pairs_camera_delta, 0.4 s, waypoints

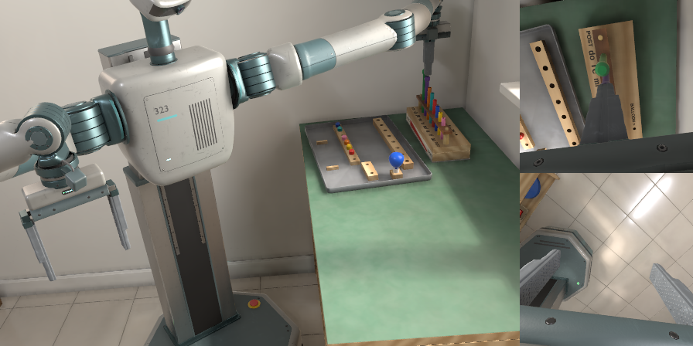R -316 154 940, 11 87 48, -84 34 -42, 128. L 592 -360 1798, 11 87 47, 99 -9 -7, 0. Base. Camera 833, -12 -87 -48

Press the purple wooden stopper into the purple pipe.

R: position x=+0 y=+0 z=+0 | L: position x=+1 y=+9 z=+4 | base forward=+0 left=+0 turn_left=+0.0
